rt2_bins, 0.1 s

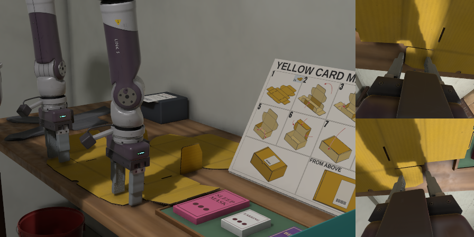R 372 -180 19, -1 8 -100, 6 -100 -8, 56. L 355 145 19, 0 -7 -100, 4 -100 7, 56. Base. Camera -161 -1139 475, 55 79 -26, 82 -57 -1

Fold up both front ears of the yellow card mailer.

0 127 133 127 128 128 128 103 127 124 127 128 128 128 102 128 128 128
